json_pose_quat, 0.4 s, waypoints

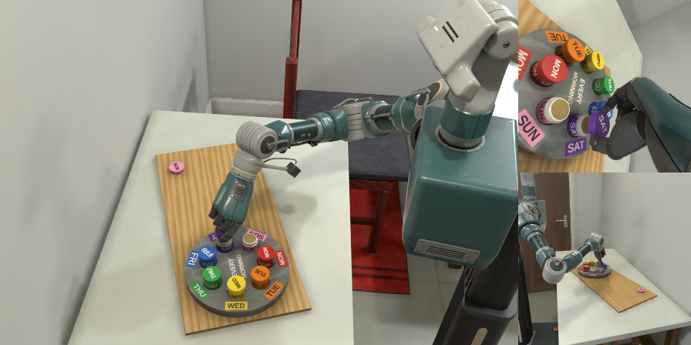R 478 -16 95, 35 5 -93, -14 99 0, 23, tips 15 20 124, 15 71 125, 7 45 64, -10 41 57, -22 42 52. Base. Camera 185 805 1110, 18 -70 -69, -96 -26 1
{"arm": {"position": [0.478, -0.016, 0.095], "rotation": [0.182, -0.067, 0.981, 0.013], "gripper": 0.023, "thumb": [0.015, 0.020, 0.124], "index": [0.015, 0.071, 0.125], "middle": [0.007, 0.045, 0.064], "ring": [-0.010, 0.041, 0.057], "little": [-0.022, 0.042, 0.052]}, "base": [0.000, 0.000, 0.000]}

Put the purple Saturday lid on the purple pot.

{"arm": {"position": [0.478, -0.016, 0.088], "rotation": [0.184, -0.068, 0.980, 0.016], "gripper": 0.007, "thumb": [0.016, 0.029, 0.123], "index": [0.016, 0.063, 0.124], "ring": [-0.010, 0.042, 0.057], "little": [-0.021, 0.041, 0.052]}}
